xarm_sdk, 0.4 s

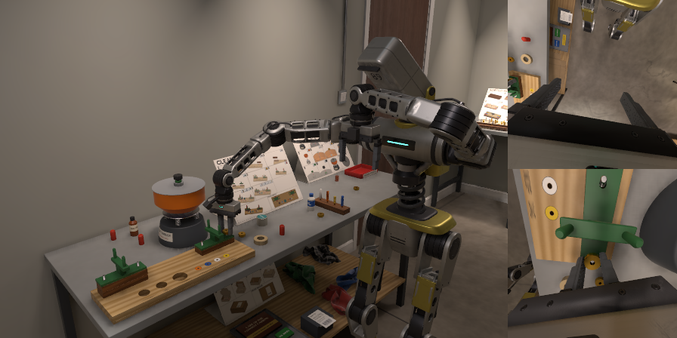R 492 -460 78, 0 0 -100, 34 -94 0, 27. L 276 -37 392, 0 0 -100, 0 100 0, 110. Base. Camera 1317 659 773, -62 -72 -31, -75 66 -3
right.set_servo_cartesian([491.7, -460.0, 77.8, -179.9, -0.2, 19.8])
right.set_gripper_position(210)
left.set_servo_cartesian([276.4, -37.3, 392.3, -179.8, 0.0, -179.9])
left.set_gripper_position(850)
base.move(0.0, 0.0, 0.0)

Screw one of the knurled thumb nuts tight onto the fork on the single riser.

right.set_servo_cartesian([490.8, -460.9, 77.1, -179.7, 0.1, 20.1])
right.set_gripper_position(303)
left.set_servo_cartesian([276.3, -37.5, 392.3, -179.8, 0.0, -179.9])
base.move(-0.1, 0.0, 0.0)
